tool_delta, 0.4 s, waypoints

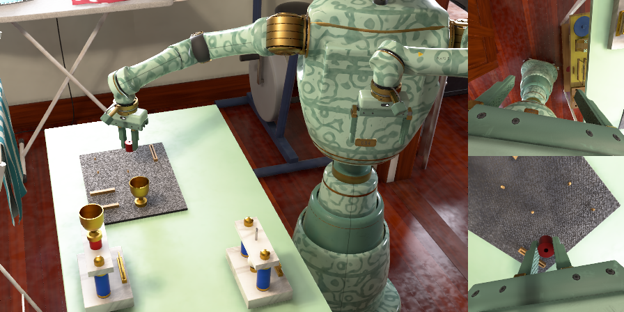R -295 1070 1568, 0 100 -1, -95 0 32, 25. L 362 856 1297, 0 100 0, -100 0 5, 110. Base. Camera 1139, 1 58 82, 100 -1 0

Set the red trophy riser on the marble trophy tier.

R574391443500499482475 L500500500 B500500500
